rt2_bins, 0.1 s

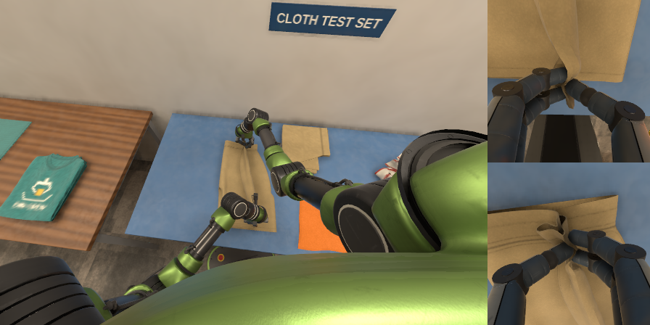R 643 -174 853, -3 -7 -100, -37 -93 7, 0, tips 0 -4 140, 12 8 144, -12 8 145. L 231 -109 878, -2 -6 -100, -37 -93 7, 0, tips 0 5 141, 12 -8 144, -12 -8 145. Base. Head -15 62. Camera 96 -17 1714, 45 -12 -88, -26 -97 0

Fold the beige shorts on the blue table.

0 128 128 127 128 128 128 255 128 128 128 128 128 128 128 128 128 127 127 126 127 129 128 255 128 128 128 128 128 128 128 128 128 128 128 128 128 128
